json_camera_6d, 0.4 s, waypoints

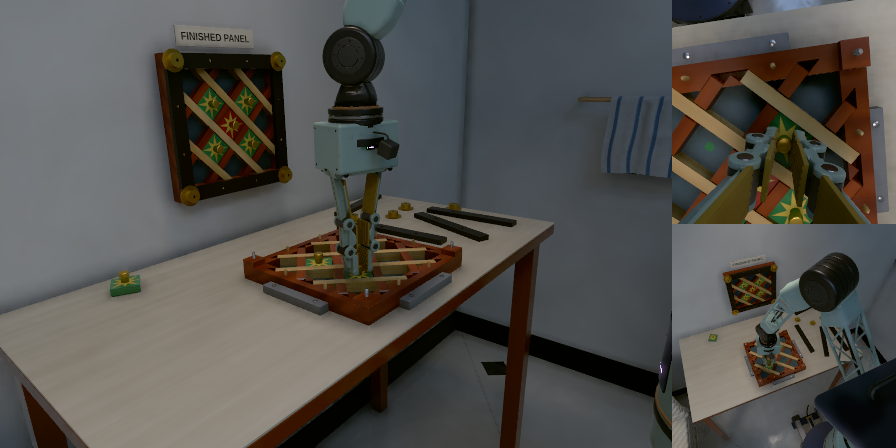R 39 62 838, 3 96 29, -84 18 -51, 16. Base. Camera 359, -3 -96 -29
{"arm": {"position": [0.039, 0.062, 0.838], "rotation": [0.542, 0.232, -0.808, -0.840, 0.182, -0.511], "gripper": 0.016}, "base": [0.000, 0.000, 0.000]}

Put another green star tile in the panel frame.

{"arm": {"position": [0.039, 0.062, 0.838], "rotation": [0.542, 0.232, -0.808, -0.840, 0.182, -0.511], "gripper": 0.028}, "base": [0.000, 0.000, 0.000]}
